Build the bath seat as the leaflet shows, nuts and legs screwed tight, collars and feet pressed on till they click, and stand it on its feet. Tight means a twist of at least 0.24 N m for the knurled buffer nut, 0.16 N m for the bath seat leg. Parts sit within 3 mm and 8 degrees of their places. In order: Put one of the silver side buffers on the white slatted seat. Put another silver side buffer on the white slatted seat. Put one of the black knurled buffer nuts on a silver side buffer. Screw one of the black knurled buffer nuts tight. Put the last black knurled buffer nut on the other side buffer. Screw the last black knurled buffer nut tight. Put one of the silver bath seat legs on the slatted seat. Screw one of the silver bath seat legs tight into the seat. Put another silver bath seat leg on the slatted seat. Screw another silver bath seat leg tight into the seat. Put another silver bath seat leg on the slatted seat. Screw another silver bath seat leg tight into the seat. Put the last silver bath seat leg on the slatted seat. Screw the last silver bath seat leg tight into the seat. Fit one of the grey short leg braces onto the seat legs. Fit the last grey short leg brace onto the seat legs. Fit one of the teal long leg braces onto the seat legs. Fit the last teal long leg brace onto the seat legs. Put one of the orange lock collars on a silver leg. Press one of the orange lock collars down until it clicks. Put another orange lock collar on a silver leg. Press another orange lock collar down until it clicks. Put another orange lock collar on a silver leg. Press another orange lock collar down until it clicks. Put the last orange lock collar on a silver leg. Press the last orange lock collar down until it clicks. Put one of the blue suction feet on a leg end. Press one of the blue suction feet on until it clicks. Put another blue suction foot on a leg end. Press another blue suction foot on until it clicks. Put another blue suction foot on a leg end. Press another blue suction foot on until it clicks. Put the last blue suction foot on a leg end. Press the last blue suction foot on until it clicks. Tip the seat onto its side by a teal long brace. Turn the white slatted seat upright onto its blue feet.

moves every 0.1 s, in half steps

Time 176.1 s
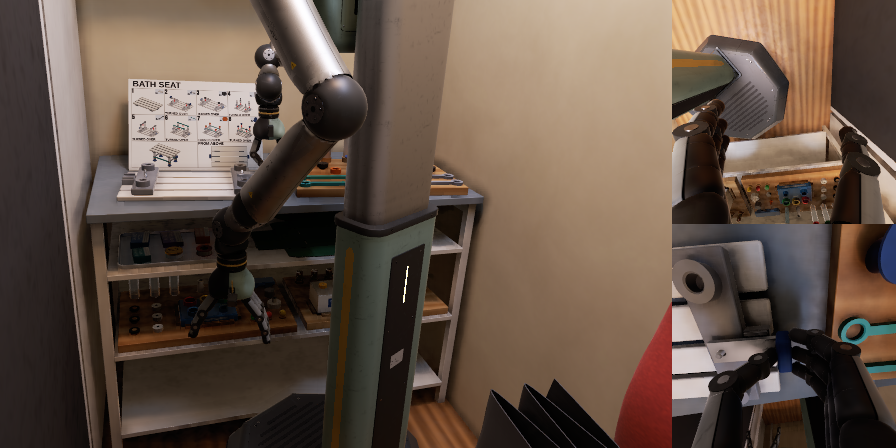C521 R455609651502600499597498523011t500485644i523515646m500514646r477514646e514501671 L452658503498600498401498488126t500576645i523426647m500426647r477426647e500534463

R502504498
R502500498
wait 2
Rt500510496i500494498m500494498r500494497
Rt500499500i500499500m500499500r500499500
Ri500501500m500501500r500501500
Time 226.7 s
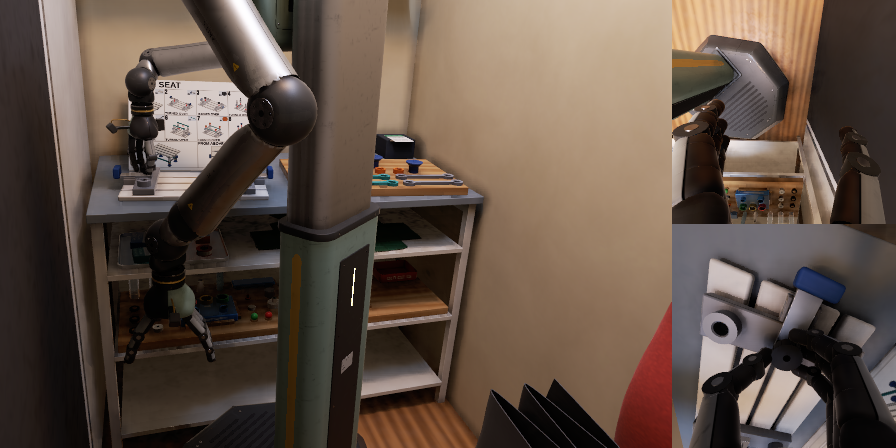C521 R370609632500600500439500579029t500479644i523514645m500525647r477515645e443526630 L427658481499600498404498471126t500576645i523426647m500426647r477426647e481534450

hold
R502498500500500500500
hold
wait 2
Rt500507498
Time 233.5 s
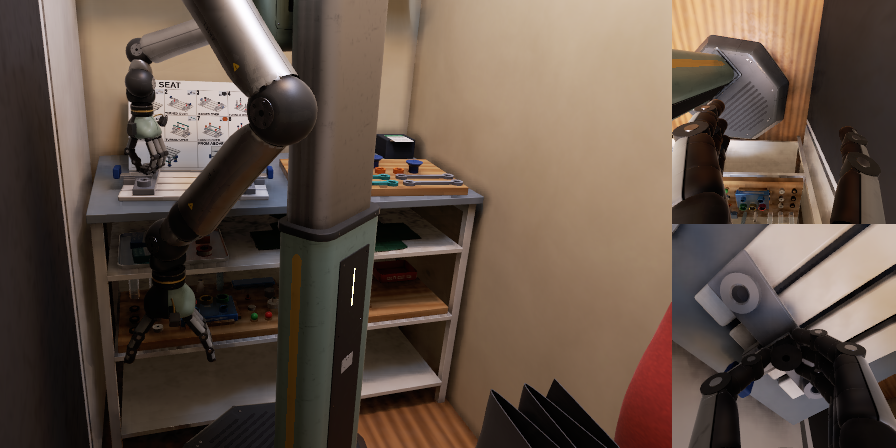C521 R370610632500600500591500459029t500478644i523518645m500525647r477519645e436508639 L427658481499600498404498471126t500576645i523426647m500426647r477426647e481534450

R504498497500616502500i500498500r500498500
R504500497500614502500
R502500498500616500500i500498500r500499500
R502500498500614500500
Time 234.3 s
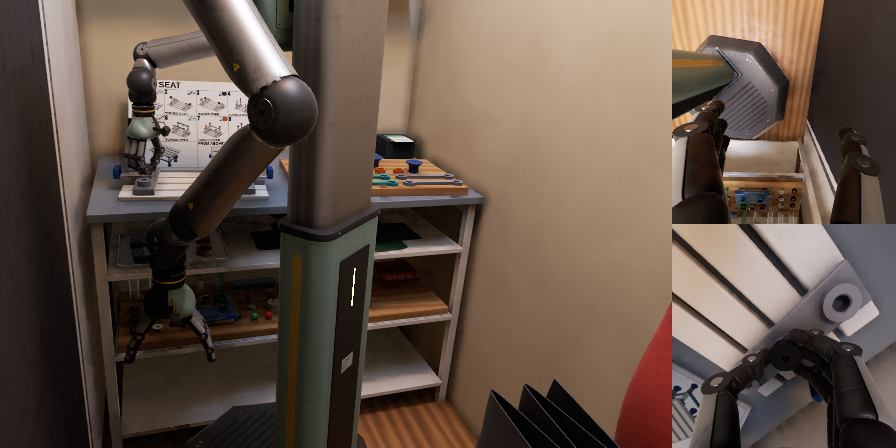C521 R371610632500600500444500417029t500478644i523515645m500525647r477516645e441517636 L427658481499600498404498471126t500576645i523426647m500426647r477426647e481534450

R501500496502616500500
R501500496502616502500
R502500498502612502500
R502500498500614500500
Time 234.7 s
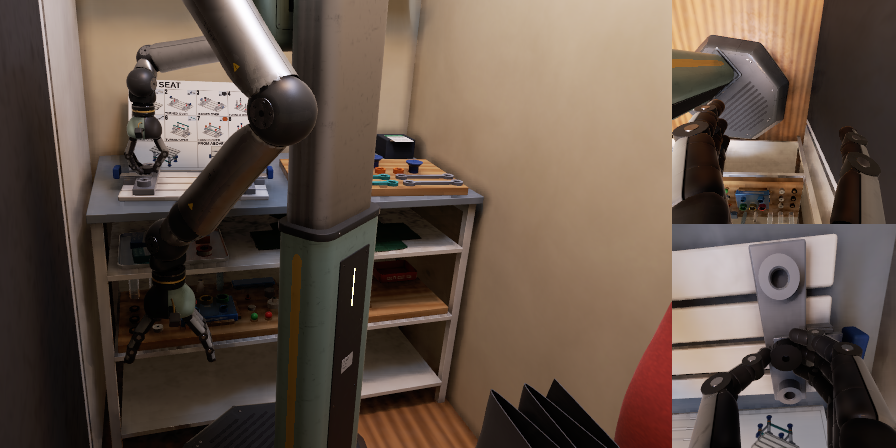C521 R371610632500600500401500489029t500478644i523515645m500524647r477516645e442522633 L427658481499600498404498471126t500576645i523426647m500426647r477426647e481534450

R502500498500616500500
R502500498502616502500t500508498m500489498r500499500
R502500498502614502500
R504500497500582500500
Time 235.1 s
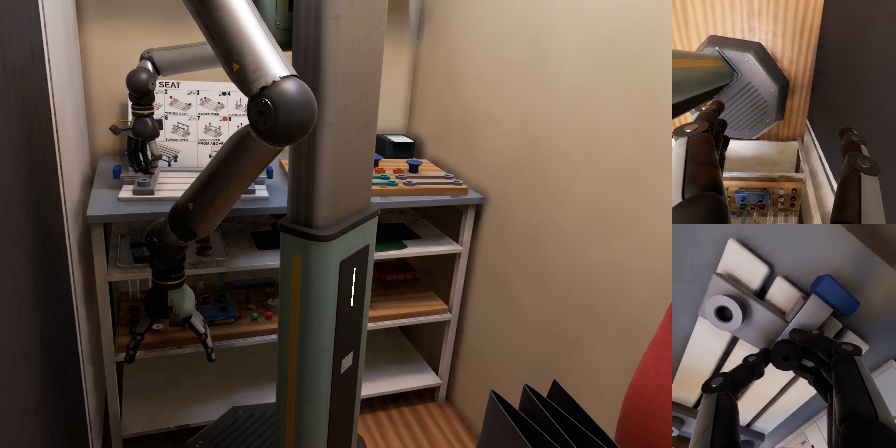C521 R370610632500600500428499569029t500479644i523515645m500525647r477516645e443526630 L427658481499600498404498471126t500576645i523426647m500426647r477426647e481534450

R504502497500538500500
Ri500499500m500487497r500499500
R504500499
hold
Rt500503499m500494499
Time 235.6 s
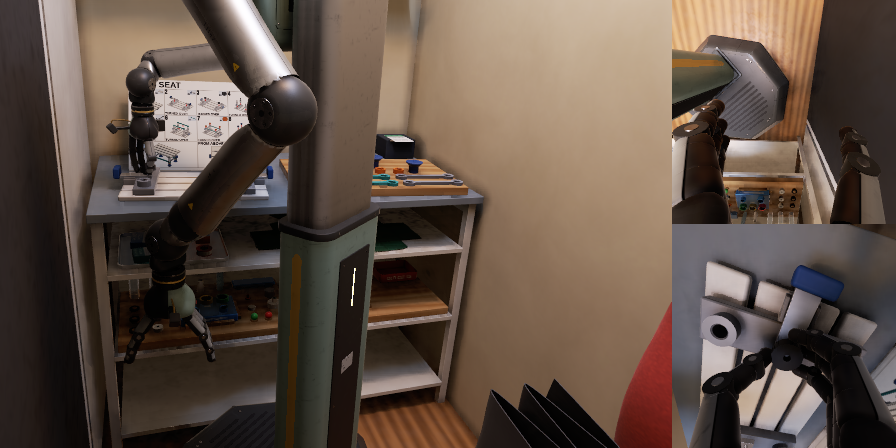C521 R370610632500600500441499581030t500479644i523514645m500526648r477515645e443527629 L427658481499600498404498471126t500576645i523426647m500426647r477426647e481534450

Rt500499500i500501500m500500501r500501500
Rm500501500
Rt500499500i500502500r500502500
R502500500500500500500t500499500i500502500m500501499r500502500
Rt500498500i500503500r500503500
Rt500494500i500507500m500505499r500506500
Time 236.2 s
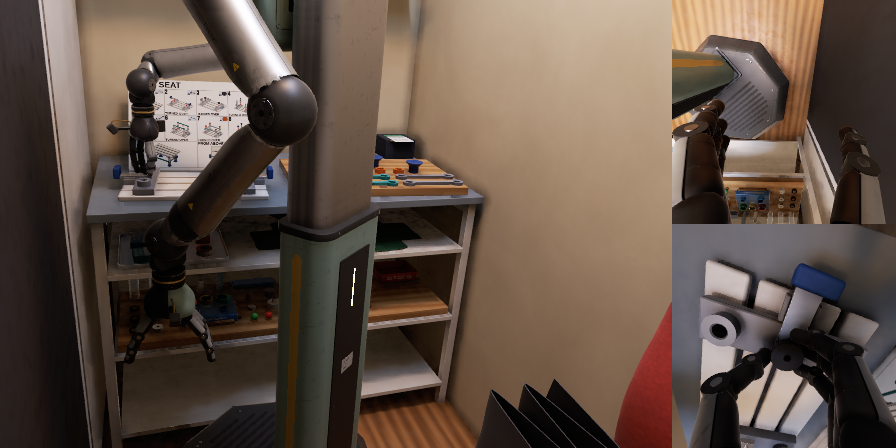C521 R370610632500600500441500581033t500477644i523516645m500528647r477517645e443527629 L427658481499600498404498471126t500576645i523426647m500426647r477426647e481534450

Rt500490500i500513501m500507499r500512501
Rt500492500i500512501m500505499
Ri500509501m500501500r500508501
Rm500498500
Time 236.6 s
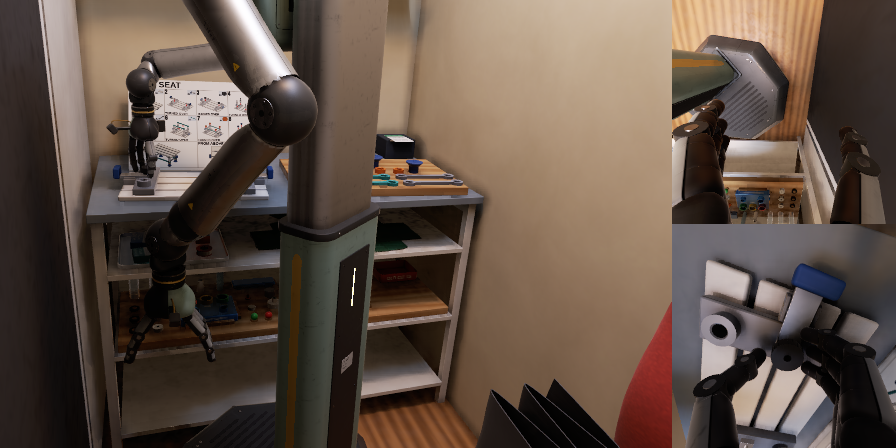C521 R370610632500600500441500581046t500469644i523528646m500533646r477528646e443527629 L427658481499600498404498471126t500576645i523426647m500426647r477426647e481534450

Rr500502500
R502498500500470500500m500498500
R502498500500424500500i500501500r500501500
R502498502500396498500
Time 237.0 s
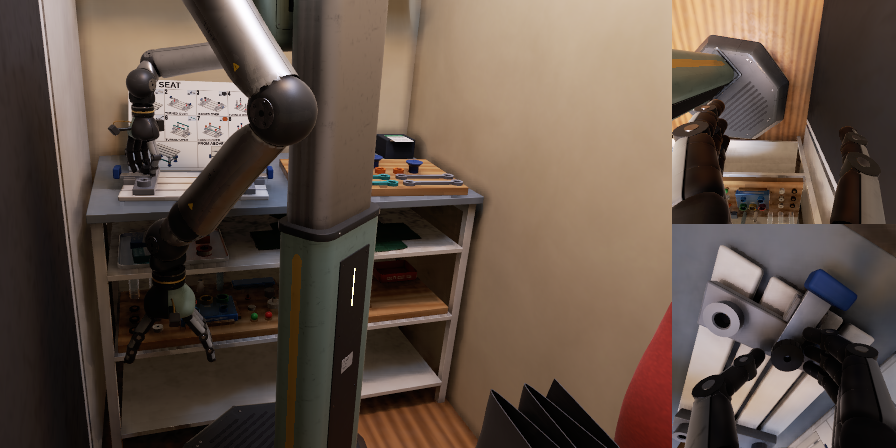C521 R370610632500600501421499561045t500469644i523530646m500531647r477530646e443526630 L427658481499600498404498471126t500576645i523426647m500426647r477426647e481534450

R502498502500388498500
R502498502498386500500
R502498502498384500500
R502498502500388498500
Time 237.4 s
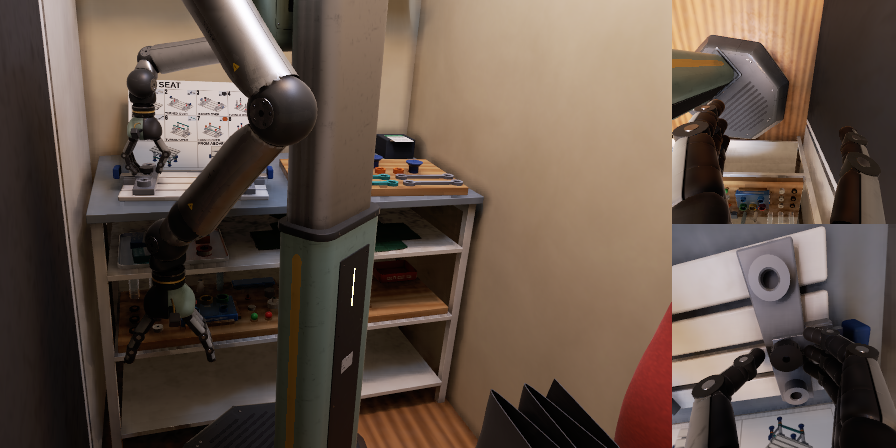C521 R371610632500600500402500480045t500469644i523530646m500531647r477530646e442521634 L427658481499600498404498471126t500576645i523426647m500426647r477426647e481534450

R500498500500388498500
R500496502500388498500
R500498502500388500500
R500498500498386500500
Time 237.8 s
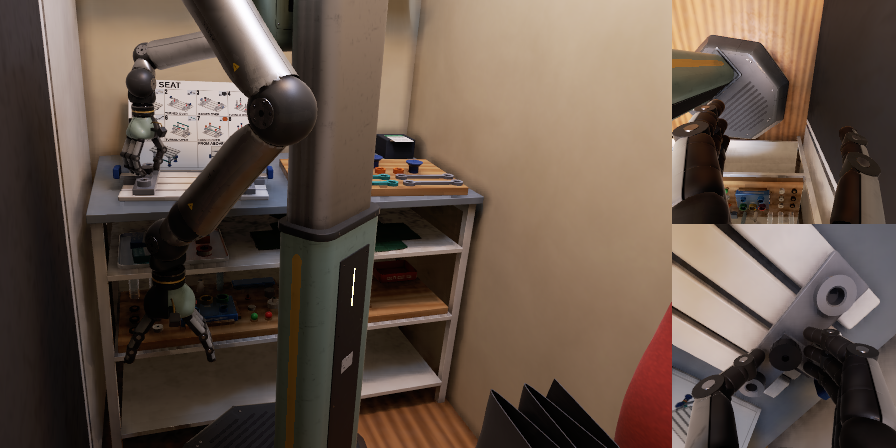C521 R370610633500600501452501412045t500469644i523530646m500531647r477530646e440517636 L427658481499600498404498471126t500576645i523426647m500426647r477426647e481534450

R500498500498388498500
R498496498500384498500
R498496498500384500500
R500498498500384500500
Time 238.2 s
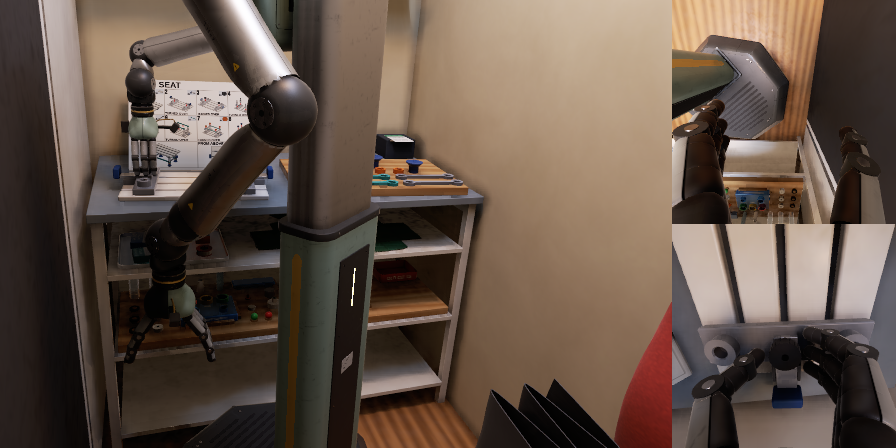C521 R370610632500600500536500407045t500469644i523530646m500531647r477530646e438513637 L427658481499600498404498471126t500576645i523426647m500426647r477426647e481534450

R500498500500386498500e489472506
R502498498500384498500
R500498498500386500500
R501498496500386500500
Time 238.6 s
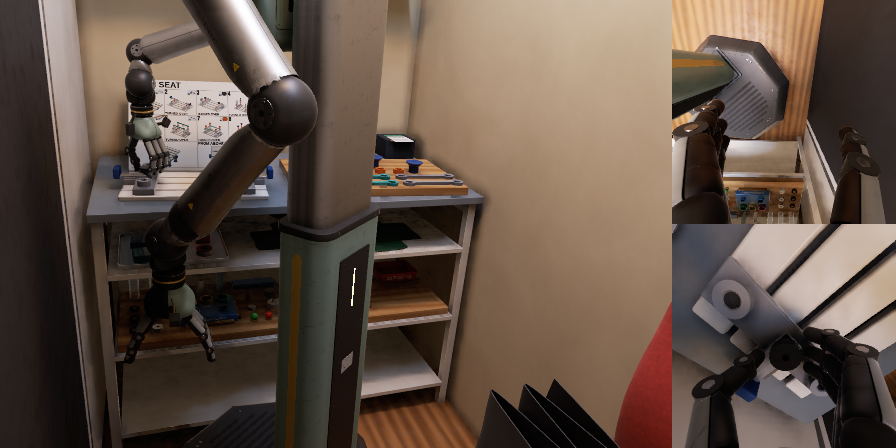C521 R370610632500600501594500467045t500469644i523530646m500531647r477530646e436507639 L427658481499600498404498471126t500576645i523426647m500426647r477426647e481534450

R502496498500386498500
R502498498500388498500
R500498498498386498500
R502498498500386498500
